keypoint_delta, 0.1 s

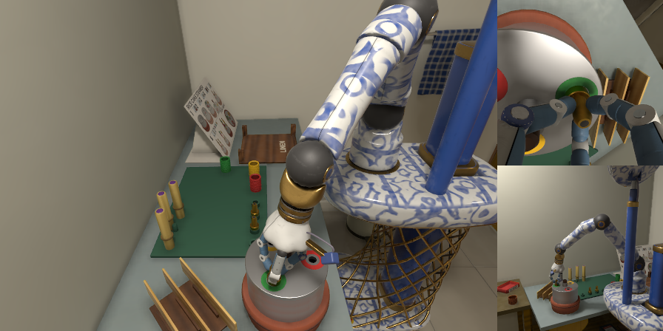R 30 491 370, -22 97 -5, -94 -22 -24, 14, tips 0 -13 146, 13 8 146, -14 8 146. Camera 692, -3 54 84, 100 5 0

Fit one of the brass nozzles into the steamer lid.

R500501500504501502496499500t500499500i501500500m499500500
